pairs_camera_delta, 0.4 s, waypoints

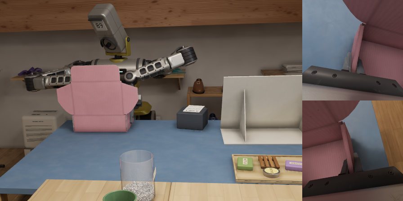R -340 101 1749, -2 97 -26, -99 1 13, 9. L -102 94 1716, -3 96 -27, -99 1 12, 9. Base. Camera 537, -4 -97 -24

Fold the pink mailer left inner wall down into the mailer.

R: position x=-1 y=+0 z=+0 rotation rx=-0.3 ry=+0.1 rz=+0.3 grip=-9 | L: position x=+0 y=-1 z=+0 rotation rx=-0.1 ry=-0.4 rz=-0.2 grip=-5 | base forward=+0 left=+0 turn_left=+0.0
